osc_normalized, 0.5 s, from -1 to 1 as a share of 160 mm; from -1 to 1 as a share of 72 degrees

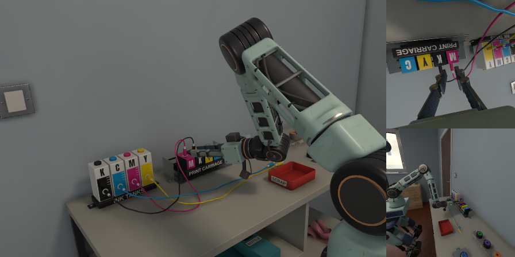R 658 -125 103, 92 31 -23, -33 94 -6, 25. Base. Camera -146 447 496, 79 -54 -30, -58 -81 -6

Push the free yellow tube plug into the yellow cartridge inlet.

[-0.220, -0.422, 0.069, -0.252, 0.184, 0.194, 0.63, 0.000, 0.000, 0.000]
